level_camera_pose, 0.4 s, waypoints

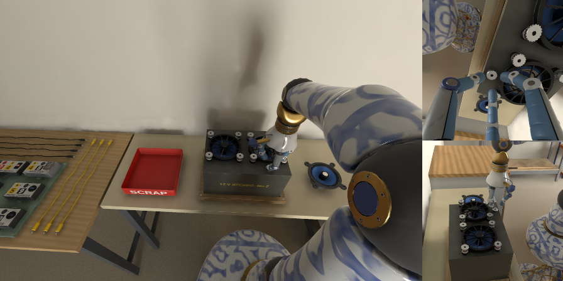R 202 481 363, 0 100 1, 23 -1 97, 33, tips 0 -25 147, 21 12 147, -21 12 147. Base. Camera 711, 0 73 69, 100 0 0
R550620341500600501523499597033t500500500i500500500m500500500 B500500500

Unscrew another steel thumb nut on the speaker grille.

R547620343500600500588500548033
